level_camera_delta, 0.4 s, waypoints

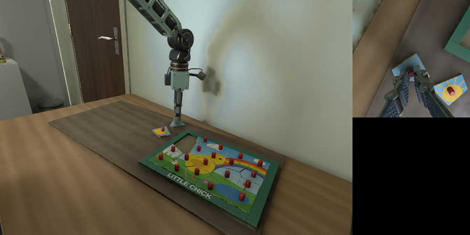R 16 298 673, 0 100 0, 11 0 -99, 10. Base. Camera 1061, 2 41 91, 100 -4 0

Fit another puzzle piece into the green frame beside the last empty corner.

R501469489500495500490 B500500500
